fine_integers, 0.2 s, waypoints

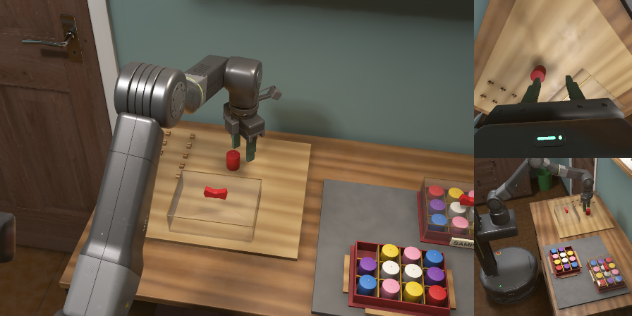R 701 -152 100, 0 0 -100, -70 -71 0, 50. Base. Camera -354 -319 1066, 72 12 -68, 18 -98 1
70059,-15232,9951,29033,-11965,-75,5047,0,0,0

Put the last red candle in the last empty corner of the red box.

72065,-12878,9462,29073,-11977,-46,5047,15,-3,4
